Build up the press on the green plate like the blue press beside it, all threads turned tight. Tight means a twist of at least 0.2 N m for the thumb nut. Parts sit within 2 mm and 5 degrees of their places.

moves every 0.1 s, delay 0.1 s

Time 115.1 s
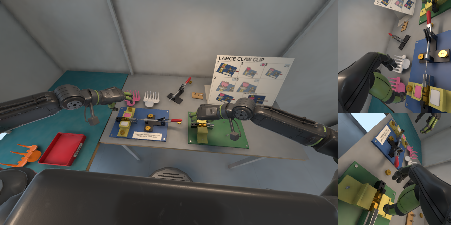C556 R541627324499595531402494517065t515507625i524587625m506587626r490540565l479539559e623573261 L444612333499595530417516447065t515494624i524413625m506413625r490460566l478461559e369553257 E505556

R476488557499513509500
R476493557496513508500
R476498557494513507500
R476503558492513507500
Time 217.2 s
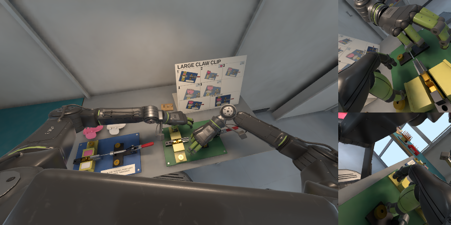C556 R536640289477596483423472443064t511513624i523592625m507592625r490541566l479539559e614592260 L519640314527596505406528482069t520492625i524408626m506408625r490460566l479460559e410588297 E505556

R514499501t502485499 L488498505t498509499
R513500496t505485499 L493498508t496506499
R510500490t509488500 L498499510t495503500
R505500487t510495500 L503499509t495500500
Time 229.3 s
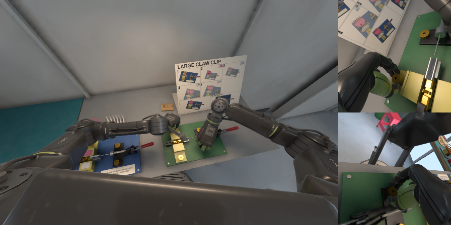C556 R547643293500600500458500409020t515528625i524563626m506564626r490540566l478539560e610588270 L508644315500600500446500416021t515470625i524434626m506434626r490460566l478461560e417602289 E505556

Rt504534485i497483493m499483492l501500497 Lt504470486i497520493m499519491l501500497
Rr500500497 Lt504468486i497519493r500500497
R499498499500505500500i497482494r500500497l501501497 L499499499500506500500t504468485i497520493m499518492r500500497l501499497
R499498499500514500500 L498499500500514500500r500500497
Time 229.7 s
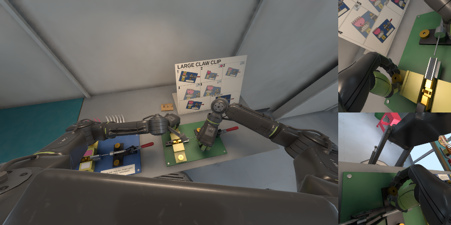C556 R547644293500600500458500409016t515531624i524562625m506563625r490540562l479539557e609588270 L508644315500600500446500416017t515468624i523437625m506436625r490460563l479461557e417602289 E505556

R499498498500520500500r500500497l500500498 L498499500500520500500r500500497l500500498
R499499498500521500500i496482493l500500498 L498499500500521500500r500500497l500500498
R499499498500521500500r500501497l500500498 L498499500500521500500
R499498498500521500500 L499499501500521500500t500468485m501516493r500499497l500499498e491481511
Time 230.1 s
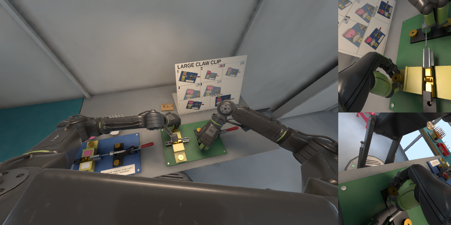C556 R547644293500600500434499425016t515531624i524562626m506563625r491540559l479540554e613588265 L507644315500600500424500435016t518468624i523436626m504438625r490460559l479460554e412597291 E505556

R500499498500521500500l500501498 L499499501500521500500
R500499498501522499500r499501498 L499499501500522500500
R500499498501522499500 L499499501500522500500t499468485m500515493r499499499l500499499
R499499498500521500500 L499499501500521500500
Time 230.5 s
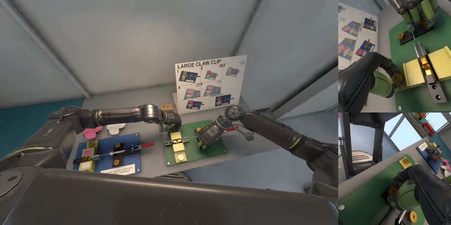C556 R547643293500600500416500446017t514531624i523562626m506563625r490541557l478541552e618586258 L507643315500600500409500459016t518468624i523436626m506438625r490459557l479459552e409589295 E505556

R500499498500521500500i498483493r500502499l500501499 L499499501500521500500
R500499497500521500500e510491485 L500499501500522500500t498468485r500498499l500500499
R499499497500521500500 L500499501500522500500
R499499497500521500500 L500499501500521500500
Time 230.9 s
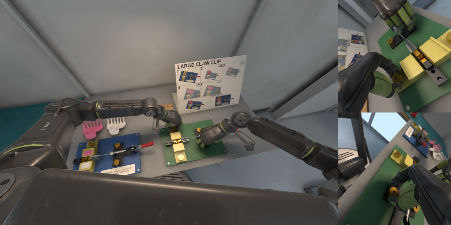C556 R547643293500600500403500476016t513531624i523561625m506563625r490543556l478542551e623584251 L507644316500600500401500489016t519468624i523436626m506438625r490458556l478458551e410582299 E505556

R499499497500516500500 L500499501500516500500t496468485
Rt508533486 L500498500500508500500
hold
Rt510533485m500483492 L500499500t493468485m500513494
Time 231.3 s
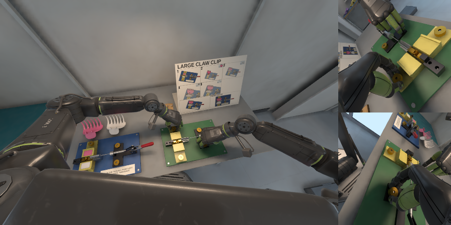C556 R547643292499600500400499497016t511531624i523560625m506563625r490543556l478542551e625581246 L507644316501600500401501511016t520468624i523436626m506439625r490457556l478458551e412580302 E505556

Rt510532487i498485494m500484493 Lt495469486i498519492m500512494
Rt505516495i499493498m500492497 Lt496484495i499510497m500506498
Rt499500500i499500500m499500500 Lt501500500i499500500m499500500
Rt499498500i499503500m499502500 Lt500502500i499497500m500498500
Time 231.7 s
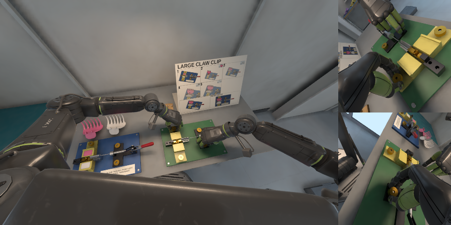C556 R547643292499600500400499497017t512530624i524561625m506564625r490543556l478542551e625581246 L508644316501600500401501511017t520469624i524436626m506439625r490457556l478458551e412580302 E505556

Rt500496500i500504500m499504500 Lt499504500i499496500m500496500
R500499498t502494500i500508500m500507500r500498502l500499502 Lt497507500i500493500m500492500r500502502l500501502
Rt504494500m501507499r500499504l500499503 Lt495507500i500495500m500492500r500501504l500501503
Rt503497500m501502500r500498507l501498506 L499499499t496504500i501498499m500495500r500502507l501503504
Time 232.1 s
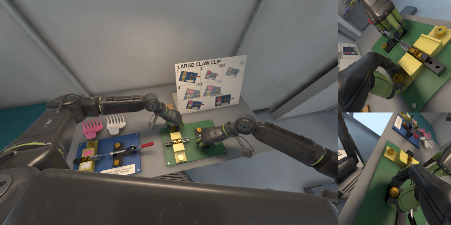C556 R547643292499600500400499497029t512524624i524567625m505570626r490542557l478541552e625581246 L508643316501600500401501511029t519475624i523430626m506433625r490458557l478459552e412580302 E505556

Rt502500500r500499506l501499503 Lt497501500m501499500l501501505
R499499501500491500500r500499503 L499499498500490500500t498499500r500500504e496509493
R499499502500477500500r500500502l500500502 L499500496500474501500r500500502l500500503e492527480
R499499502500466500500r500500502 L499500495500462500500r500500502e494546467
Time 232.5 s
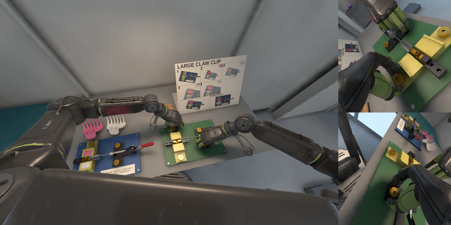C556 R547643292499600500400499492032t514523624i523570625m506570625r490541563l479540556e625582247 L508643316500600500400500506033t516477624i524429625m506430625r490459563l478461557e411582301 E505556

R499499501501460500500t501500500 L498499497501455500500l500500502e501552462
R499499501501456500500r500500502l500500502 L498499498501450500500r500500502
R499499500500456500500 L499499499501448500500r500501501l501500501
R499499501500460500500 L500499499501453500500r500501501
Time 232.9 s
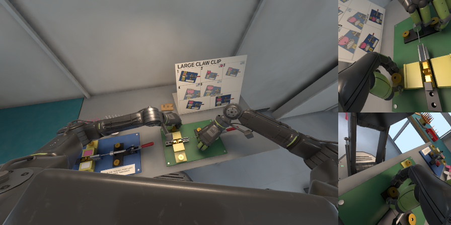C556 R547643293499600501426500433032t515523624i523570625m506570625r490541565l478540558e618586260 L507644315500600499422500437032t515477624i524429625m507430625r490459565l478461559e412601287 E505556

R500498500500476500500l501499501 L500498499501472500500
R500499499500491499500 L500498499501490500500
hold
R499499500
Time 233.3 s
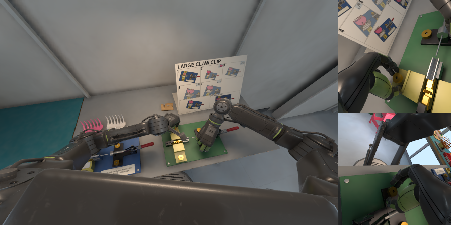C556 R547643293500600500449500414032t515523624i523570625m506570625r490541566l479539560e611588268 L507643315501600500449500414032t515476624i524429625m507430625r490460566l479461559e419609281 E505556

Rt500504500i500495500m500495500 Lt501495500i500504500m500505500
hold
R499499499i500495500m500494500 Li500504500m500505500
Rt500503500i500495500m500494500 L500499499t500496500i500504500m499500500
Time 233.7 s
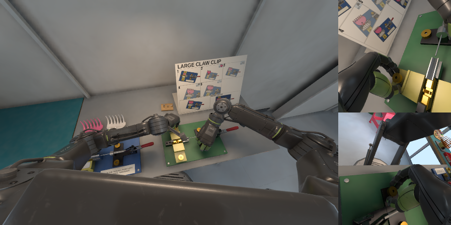C556 R547643293500600500449500414024t515526624i523566625m506566626r490541566l479539560e611588268 L507643315500600500448500414024t515472624i524432625m507434625r490460566l479461559e419609281 E505556

Rt500503501i500499500m500497500 Lt500496500i500499500
Rt500503500m500500499 Lm500499500
Rt500507498i499495498m500495497 Lt500495498i499504499m500504499
Rt502520493i498488496m499488495r500500497l500500498 Lt502482493i498511497m500510496r500500498l500500498
Rt503530487i498482494m499482492 Lt503471487i498517495m499516493r500500497
Rt504532486m499482492r500500497l501500497 Lt504468486i498517495m499516493r500500497l501500497
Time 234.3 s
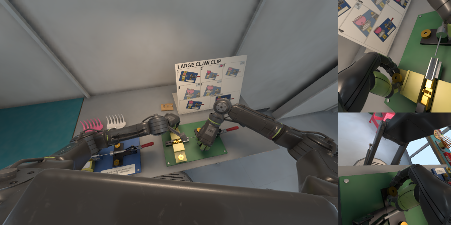C556 R547643293500600500449500414020t515529624i524564625m506564625r490541566l479539560e611588269 L507643315500600500448500414020t515469624i524433625m506434625r490460566l479461559e419609281 E505556

R499499499500502500500i497483494m499482492r500500497 L499499499500502500500r500500497
R500499499500510500500l501501497 L499499500500510500500r500500497l501499498
R500499498500518500500r500500497 L499499500500518500500t503470486i497517494m501514494r500500497l500500498
R500499498500521500500i497482493r500500497l500500498 L500499500500522500500r500500497l500500498
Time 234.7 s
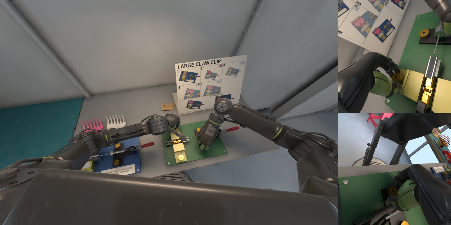C556 R547643293500600500447500415017t514530624i524562625m505562625r490541562l479539556e612588267 L507643315500600500446500416016t516467624i524435625m505437624r490460562l479461556e418608282 E505556

R500499498500521500500l500500498 L500499500500523500500
R500499498500521500500r500501497l500500498 L501499499500522500500t500469486m500511495r500499497l500499498
R500499498500521500500e512493485 L501499499500522500500
R500499498501521500500 L501499499499523499500
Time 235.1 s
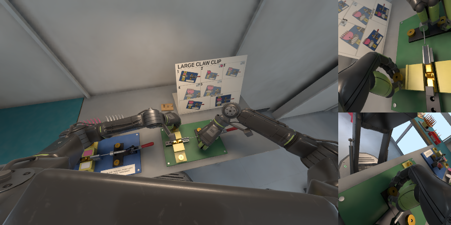C556 R547643293500600500421500438016t513530624i524561625m505562625r491541558l479540553e617587260 L507643316500600500420500440016t520467624i524434625m505439624r490460559l479460553e413602286 E505556

R500499498501521500500t508532486i497484494r499501499l500501499 L501499499499523499500t496470486r499499499l500499499
R499499498500521500500 L501499499500522500500
R499499498500521500500t512532486r499501499 L501499499500522500500t493470486i498518494r500499499l500499499
R500499498500521500500 L501499499500523500500
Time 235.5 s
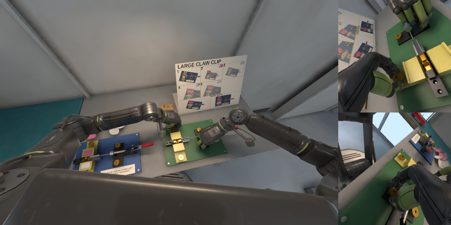C556 R547643293500600500406500466016t509530623i524560625m505562625r490542557l479541552e622584253 L507644316500600500405500469015t522467623i523434625m505439624r490459557l478459552e410596290 E505556

R500499498500519500500r500501499l500501499 L501499499500523500500t491470486m501509496r500499499
R500499498500511500500 L501499499500523500500
Rt514532486 L501498499500521500500
L501498499500513500500t489470486r500499499
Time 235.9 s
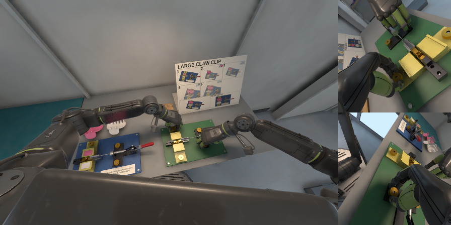C556 R547643292499600500400499490016t509531623i523559625m505563625r490543556l478542551e625582248 L507644316500600500400500501015t522467623i524434625m505439623r490458556l478458551e412591295 E505556

hold
Lt487470486m500508497
R500499498500501499500t515533485
hold
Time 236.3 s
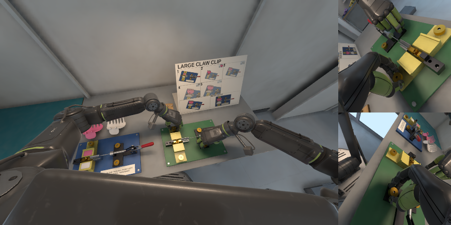C556 R547643292499600500401499490016t510530623i523559625m505563625r490543556l478542551e625582247 L507644316500600500401500512015t523467623i524434625m505440624r490457556l478458551e413590296 E505556

L501499499500501500500t486470486
hold
Rt510524491i498490496m501486494 Lt492478491i499513496m501505498
Rt503507498i499497499m500496498 Lt496494498i500504499m500502499
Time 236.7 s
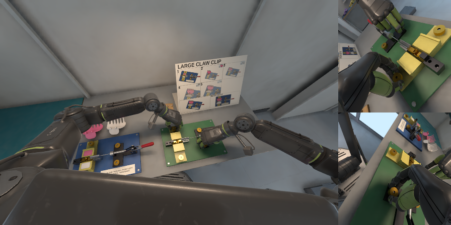C556 R547643292500600500400500490016t512530624i524559625m505563626r490543556l478542551e625582248 L508644316500600500401500512015t522467624i524434625m505440624r490457556l478458551e413590296 E505556

Rt500499500i500501500m500501500 Lt500501500i500499500m500499500
Rt500497500i500503500m499503500 Lt499503500i499496500m500496500
R500499499t501495500i500506500m500505500 Lt498506500i500494500m500493501r500500501
Rt502494500i500509500m500506499r500499502l500499501 Lt494507500i500495500m501491501r500501502l500502504
Rt502496501m501505500r500498506l501498505 Lt492507500i501500500r500502506l500501503
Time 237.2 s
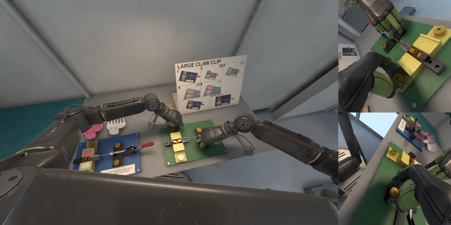C556 R547643292500600500400500491023t512527624i524563625m505567626r490543556l478542551e625582248 L508643316500600500401500513023t523472624i523430625m505436624r490457556l478458551e413590297 E505556

Rt502499501m501502500r500499505l500498504 Lt494503501i500502500m501497501r500501504l501502506
R499499500500496500500m501499500r500499503l501499506 L499499498500495500500r500501506l501501504
R499499501500481500500t501501500r500498503 L499499496500477500500t499499500r500501505l501501504e495522479
R498499502501466500500t501500500r500498503l501500504 L498500495500459500500l500500502e498544460
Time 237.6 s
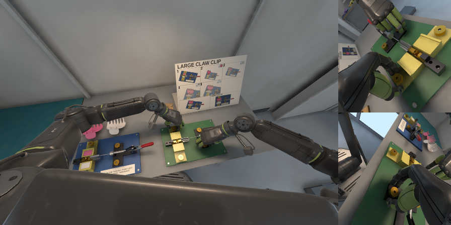C556 R547643292500600500401500489032t514523624i524570625m506571625r490541561l478540556e624582248 L508643316500600500401500510032t516477625i524430625m506430625r490459562l479461557e413590296 E505556

R498499502501459500500r500499503l500500502 L497500496501449500500l500500502e504545458
R499499501500458500500 L498499499501447500500r500500501l500500501e513537466
R499498500499458500500r500501501 L499499500501447500500
R499499500500462500500r500501501 L500499499501453500500
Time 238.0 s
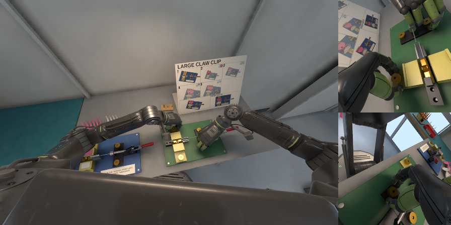C556 R547644293500600501417500444032t515524624i524570625m506570625r490539564l479539559e617586261 L507644315500600500411500454031t516476624i524430625m506430625r490460565l479461559e414607281 E505556

R500499500500477500500r500501501 L499498499501471500500
L499498499501489500500
Rr500500501
R499499499500500500500
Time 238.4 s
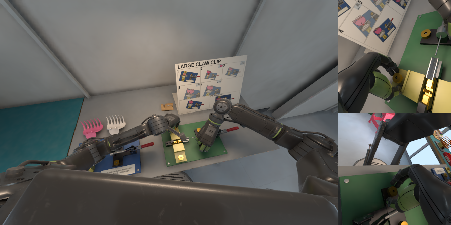C556 R547643293500600500449500414032t515524624i524570625m506570625r490540565l478539559e611588268 L507643315501600500448500414030t515476624i524430625m506430625r490460566l479461560e422615274 E505556

Lt501501501
Lt501502501
Rt500505500i500497500m500495500 Lt501496501i500505500m500505500
Lt501495500
Rt500505500i500497501m500495500 Lt501494500i500505500m500505500
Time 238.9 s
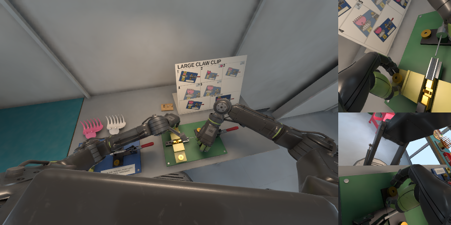C556 R547643293500600500449500414030t515524624i524570625m506569625r490540566l478539559e611588268 L507643315501600500448500414029t514475625i524431625m506431625r490460566l479461560e422615274 E505556

Rt500505500i500497501m500495500 Lt500494500i500499500m500500499
Rt501500500i500496500m500495500 Lt500495500i500499500
Rt500499500i500494500m501500500 Lt500498499i500503499m500502499
Ri500494499m500501499 Lt501486495i499511497m500510497r500500499l500500499
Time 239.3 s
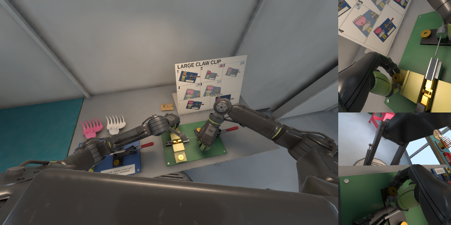C556 R547643293500600500449500414022t515528625i524565626m506564626r490540566l478539559e611588268 L507644315501600500448500414022t515469625i524432626m506433625r490460566l479461560e422615274 E505556

Rt500503499i500499499m500498499 Lt503474489i498517495m500516494r500500497l501500497
Rt501515496i499494498m499491497r500500498l500500499 Lt504468485i497520493m499519492
Rt502522493i498490497m500488496r500500497l501500497 Li497518494r500500497
R499499499500502500500t502524492i498488496m500487495 L499499499500502500500m499517493r500500497l501500497
R499499499500510500500t502524492i498488496m500487495r500500497 L500499499500510500500i496518494
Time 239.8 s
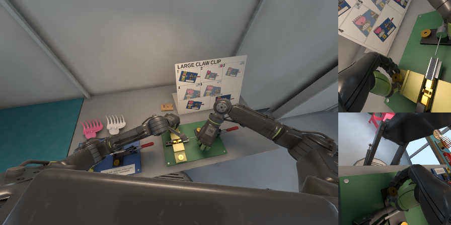C556 R547643293500600500449500414019t515529624i524563625m506563625r490540564l479539558e611588268 L507644315501600500448500414016t515467624i525435625m505437625r490460563l479461557e422615274 E505556

R499499499501517500500r500500497l501500498 L500499500500518500500r500500497
R500499499501520500500l500500498 L500499500500522500500m501514494r500500497l500500498
R500499499500521500500r500500497l500500498 L500499499500522500500t501472488i497518494m501512495l500500498
R500499499500521500500t505525491m499486494l500500498 L501499499499522500500t500469485i497520493m501513494r499499498l500499498
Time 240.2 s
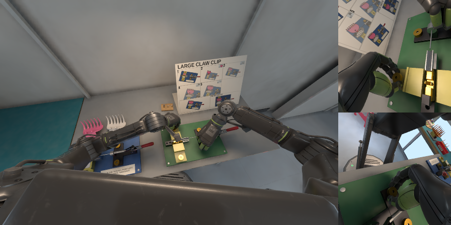C556 R547643293500600500432500427018t513530624i524561625m507563625r490540561l479540555e615587264 L507644315500600500431500428015t518467624i524434625m504438624r491460559l479461554e418612277 E505556

R500499499500521500500t507528489i497488496m498484493r500501497l500501498 L501499499499522500500t498469486
R500499498500521500500t509531487i497487495m498483492l500501498 L501499499500522500500l500499499
R499499498500521500500t511533486i497486495m499481491l500501498 L500499499500523500500t495469485m501511495r500499499l500499499
R499499498500521500500t513533486r499501498 L501499499499523500500t493469486m501509496
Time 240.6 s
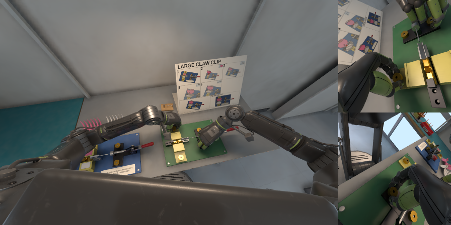C556 R547643293500600500413500451016t509531623i524560625m505563626r490540558l479540553e619586256 L507644316500600500411500454014t523467624i524435625m505440624r490460558l479460552e413606282 E505556

R499499498500521499500t515533486i497487495l500501499e510492486 L501499498499523499500t490469486r500499499l500499499
R500499498500522499500t517533486m497480490r500501499l500501499 L501499498500523499500
R500499498501520500500 L501499498500523500500t486470485r500498499
R500499498501512500500t519534485r500502499 L501499498499523500500
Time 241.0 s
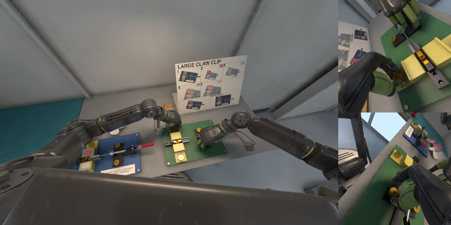C556 R547643292500600499402500480015t506531623i524559624m508563626r490541556l478542551e624583250 L507644316501600500401501485012t527465623i524434626m505442623r490458556l478459551e412600288 E505556

L501498498499521500500t482471486m501506497
Rt521534485 L502498497500514500500t483470485m501505497
hold
Lt512476489i497522493m500508496
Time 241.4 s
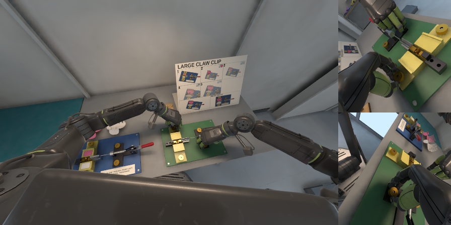C556 R547643292500600500400500490014t506532623i524559625m505563625r490543556l478542551e625582247 L508643317501600500401501511003t506458620i524434626m505446622r490457556l478459551e415597291 E505556

Rt522533485i497486494 Lt513488495i498517494
Rt515524491i497490496m501486494 Lt511490496i498514495
Rt505507499i499497499m500496499 Lt509500501i498507497m499506497r499501502l500501501
Rt499499500i500501500m500501500 Lt505517507i499496500m499496500r500502506l501501503
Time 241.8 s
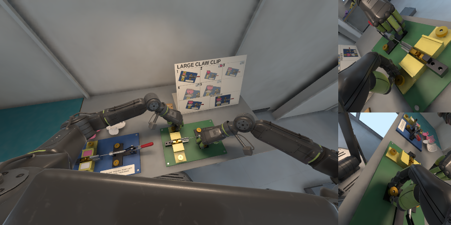C556 R546643292500600500400500490015t508532623i525560625m505563625r490543556l478542551e624582247 L509643316502600500401502513000t507446616i524441625m507441624r490457556l478459551e415597292 E505556

Rt500497500i500503500m499503500 Lt507529509i500490501m500490501r500501506l501502507
Rt501494500i500506500m500504499 Lt507533509i501489501m500491501r500501504
Rt506492500i500509500m501507499r500499502l500499501 Lt507537508r500500502
Rt507494500i499507500m501507499r500498506l501498505 Lt510539507i500497500r500500502l500500502
